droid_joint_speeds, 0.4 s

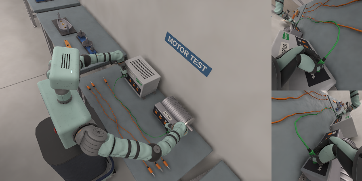R joints 57 47 -63 51 129 -71 -76, 562 -295 69, 23 -13 -96, -3 99 -14, 8, tips 17 26 105, 17 47 106, 3 47 105. L joints 49 44 -40 51 116 -84 -69, 554 323 70, 19 14 -97, -2 99 14, 8, tips 16 -29 104, 20 -50 105, 4 -50 105. Torso joints 368. Base. Camera -58 -539 1208, 42 46 -78, 83 -55 12

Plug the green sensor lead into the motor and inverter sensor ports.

[-0.04, 0.11, -0.01, 0.22, -0.04, 0.07, 0.09, 1.00, 0.000, 0.000, 0.000, 0.000, 0.000, 0.000, 0.000, 0.000, 0.000, -0.08, 0.08, 0.00, 0.20, -0.01, 0.03, 0.08, 1.00, 0.000, 0.000, 0.000, 0.000, 0.000, 0.000, 0.000, 0.000, 0.000, 0.000, 0.000, 0.000, 0.000]
